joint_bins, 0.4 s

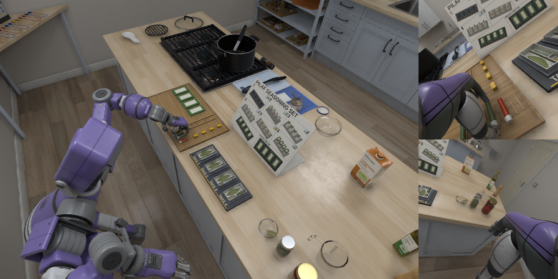R joints 154 73 -77 122 -86 99 -131, 414 -270 1170, 0 0 -100, 100 0 0, 96, tips 15 -12 123, 21 106 124, 4 106 125, -13 107 122. L joints 116 107 -83 132 61 -71 61, 385 443 947, 0 0 -100, -86 -51 1, 31, tips 15 -14 124, 15 -77 125, 6 -44 71, -10 -41 63. Torso joints 368. Base. Camera 539 -464 1953, 0 66 -75, 100 0 0

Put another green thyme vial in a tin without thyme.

128 128 128 128 128 128 128 255 128 128 128 128 128 128 128 128 128 128 128 128 129 79 148 126 123 88 160 43 128 128 128 128 129 128 128 128 125 128 127 125 128 128 128 128
